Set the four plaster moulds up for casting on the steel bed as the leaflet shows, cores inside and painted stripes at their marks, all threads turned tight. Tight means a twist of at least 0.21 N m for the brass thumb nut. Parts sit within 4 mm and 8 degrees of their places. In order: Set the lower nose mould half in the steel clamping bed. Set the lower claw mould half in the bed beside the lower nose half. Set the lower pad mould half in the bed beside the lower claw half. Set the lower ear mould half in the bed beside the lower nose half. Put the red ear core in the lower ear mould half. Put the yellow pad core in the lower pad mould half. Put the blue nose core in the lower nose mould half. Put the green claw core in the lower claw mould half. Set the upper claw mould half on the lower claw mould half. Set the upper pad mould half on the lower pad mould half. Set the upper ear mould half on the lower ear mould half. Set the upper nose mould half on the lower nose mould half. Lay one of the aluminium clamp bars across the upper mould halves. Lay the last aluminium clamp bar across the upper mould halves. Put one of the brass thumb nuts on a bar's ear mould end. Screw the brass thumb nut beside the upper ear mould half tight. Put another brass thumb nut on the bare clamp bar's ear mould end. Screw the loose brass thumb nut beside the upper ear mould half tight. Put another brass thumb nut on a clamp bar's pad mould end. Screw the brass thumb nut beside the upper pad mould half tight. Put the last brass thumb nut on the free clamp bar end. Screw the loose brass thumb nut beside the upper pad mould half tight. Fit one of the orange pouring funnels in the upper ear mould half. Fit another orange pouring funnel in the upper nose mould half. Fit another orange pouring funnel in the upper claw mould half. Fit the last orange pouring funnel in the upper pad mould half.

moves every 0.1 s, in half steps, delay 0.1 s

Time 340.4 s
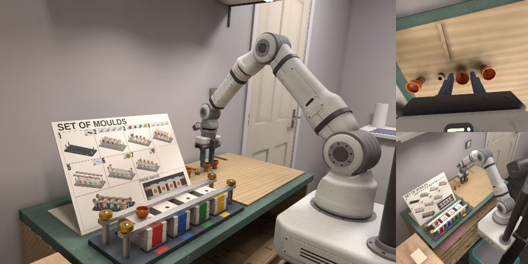C511 R516596555501600500572500569034e559478499

hold
hold
R500488498
R500466496
R494448471
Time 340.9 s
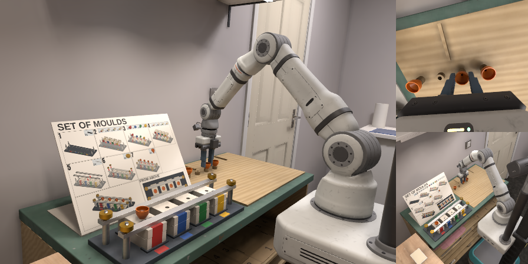C511 R516596554500600500572500569031e560478499

R488440433500498500500
R483444396
R484454376500496500500
R487466370
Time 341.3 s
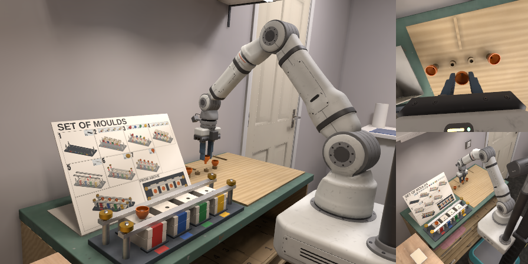C511 R514585542500600500571500570031e563469488

R489474367498496500500
R491480365
R494482363498496500500
R494484363
